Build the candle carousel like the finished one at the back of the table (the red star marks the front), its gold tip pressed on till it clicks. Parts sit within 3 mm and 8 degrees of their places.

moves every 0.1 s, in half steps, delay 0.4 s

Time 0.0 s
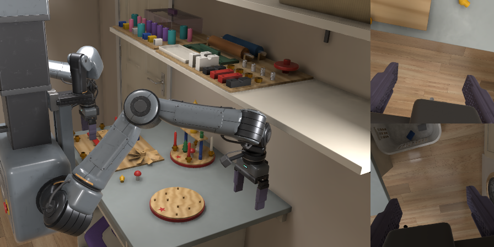C525 R554683516500600500548500412094e477613516 L407707667500600500548500412094e336621647

hold
R500496500 L500496500
R500488500e500488500 L500488500e500488500
R500476500e500474503 L500476500e500474500
R500464500e500462503 L501464501e501464501
R500456500e500458497 L500456500e500458500
R500446500e500454492 L500448500e500454494
R500452500e500458494 L500452500e500456497
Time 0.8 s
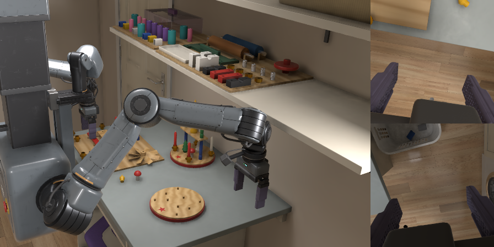C525 R554681516500600500548500412094e477612516 L407704667500600500548500412094e336620647

R500460500e500460500 L500458500e500460500
R500462500e501460501 L500460500e500460500
R500460500e500460500 L500460500e500460500
R500462500e500462500 L500464500e501462501
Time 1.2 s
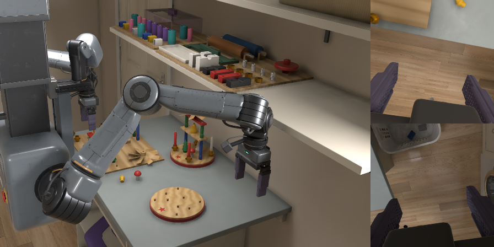C525 R554671516500600500548500412094e477603515 L407694667500600500548500412094e336610646

R500462500e500462500 L500464500e500462500
R500460500e500462500 L500462500e500462500
R500460500e501462499 L500460500e500462500
R501462499e500462500 L500462500e500462500
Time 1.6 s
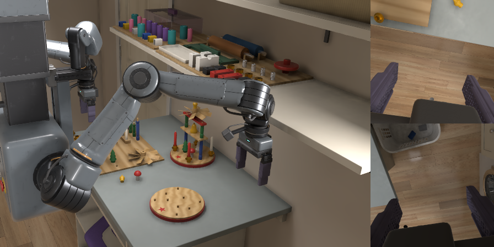C525 R554663516500600500548500412094e477594515 L407686667500600500548500412094e336601646

R500462500e500460500 L500462500e500460500
R500464500e500460503 L500462500e501462501
R500464500e500462503 L500462500e500462503
R500464500e500462503 L500464500e500462503
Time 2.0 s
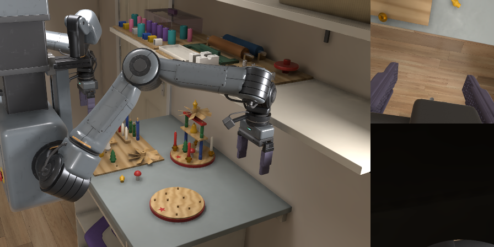C525 R554654516500600500548500412094e477586515 L407677667500600500548500412094e336593646

R500470500e500464506 L500472500e502464504
R500482500e500474506 L500482500e502476504
hold
hold
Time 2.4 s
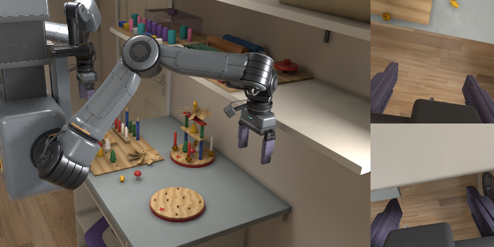C525 R554645516500600500548500412094e477577515 L407668667500600500548500412094e336584646

hold
L500498500
hold
B499501498
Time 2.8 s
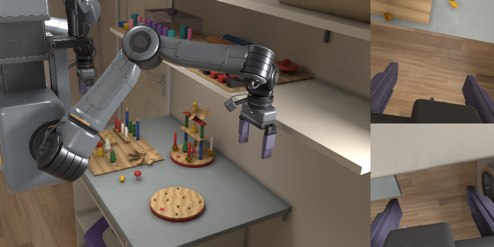C525 R554642516500600500548500412094e477571516 L407665667500600500548500412094e336579647

B494503490
B486507477
B477512462
B469517449
B464520440
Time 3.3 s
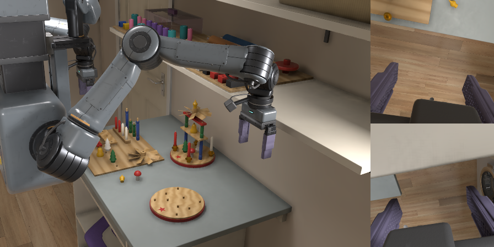C525 R554642516500600500548500412094e477571516 L407665667500600500548500412094e336579647

B460522434
B459524430
B459524430
B461523433
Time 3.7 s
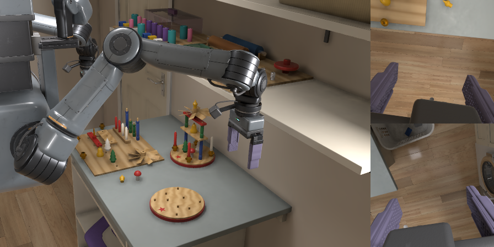C525 R541641498500600500538500407094e464571507 L411665664500600500538500407094e338579653

B464520440
B470516449
B477512462
B485508475
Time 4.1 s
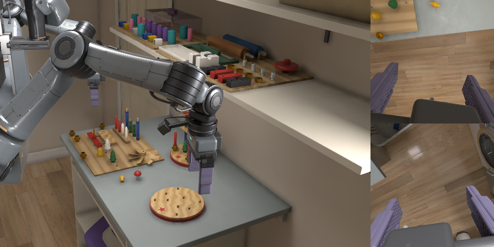C525 R509642469500600500517500402094e436571494 L417665659500600500517500401094e344579663

B494504489
hold
hold
hold
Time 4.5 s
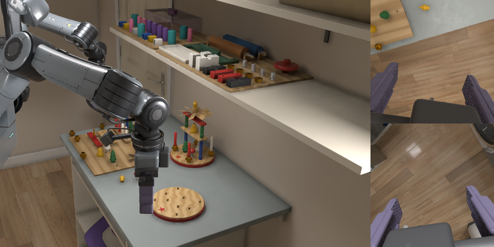C525 R481642452500600500501500400094e413571488 L421665653500600500501500400094e349579669

hold
hold
hold
L507502501500502497500
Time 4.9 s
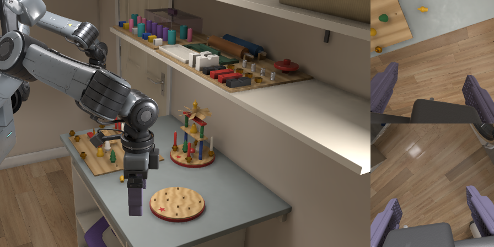C525 R478641450500600500499500400094e411571487 L422665653500600500499500400094e350579670

L520504502500508494500e507514513
L535508503498512490500e513526521
L548510504498516484500e515536528
L560512507498518482500e519546535
L570516511498520479500e522556538
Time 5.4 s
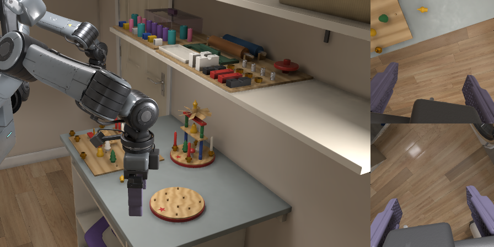C525 R478642450500600500499500400094e411571487 L422665653501600500499500400094e350579670

L578518513499522475500e522568540
L581520516501522470500e520578540
L583522523501518470500e521588539
L580526529503514470500e519596535
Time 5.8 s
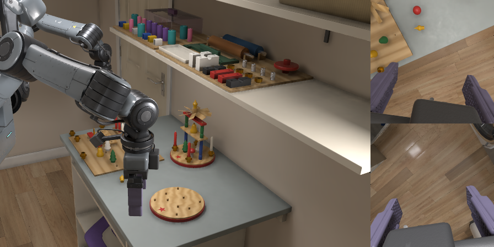C525 R478642450500600500499500400094e411571487 L433667654511599498487499401094e354587676

L575532535505512472500e518600528
L566536541506508476500e513604524
L558542547509504479500e512604517
L545548551509500481500
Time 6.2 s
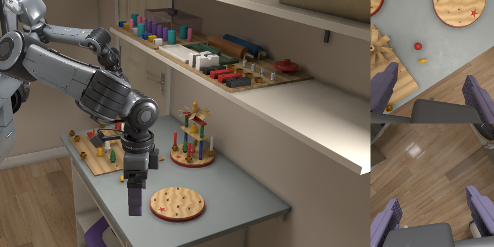C525 R478642450500600500499500400094e411571487 L450671658531595494472503404094e359604685

Re499500501 L534552551508498486500e503598503
L525554549508496491500e503580497
L514552546510496495500
L505548538508496497500e493566493
